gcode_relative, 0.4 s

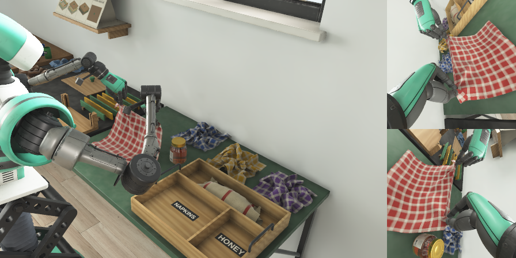R 539 -103 171, 35 -10 -93, 28 96 0, 0, tips 14 39 125, 16 53 126, 7 45 63, -10 43 56, -22 42 51. L 535 124 173, 34 10 -93, -28 96 0, 0, tips 15 -36 125, 18 -50 125, 6 -45 63, -10 -43 56, -22 -42 51. Base. Camera -244 -1051 888, 62 58 -52, 70 -71 5

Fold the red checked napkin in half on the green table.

T1 G91 G1 X-27.6 Y1.0 Z24.9 A0.2 B1.0 C0.7 S0.0
T2 G91 G1 X-27.6 Y1.5 Z26.7 A-0.4 B1.0 C-0.8 S0.0
